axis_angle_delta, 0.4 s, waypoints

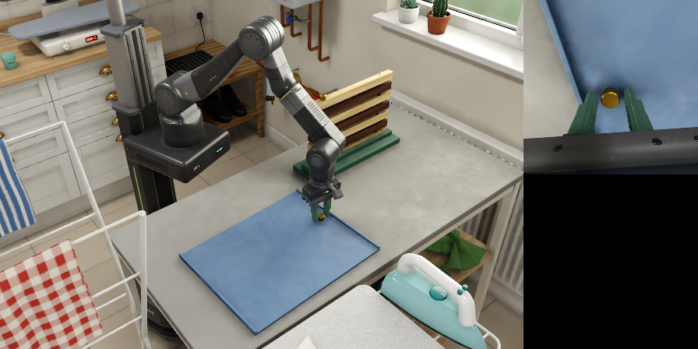R 643 -38 26, 0 0 -100, -40 -91 0, 32. Base. Camera 1261 -1156 1146, -48 64 -60, 82 57 -4

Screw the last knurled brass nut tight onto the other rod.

position: 0.0 0.0 -0.4; rotation: -0.61 0.22 -0.76 0.4; gripper: 0.0
base: 0.0 0.0 0.0
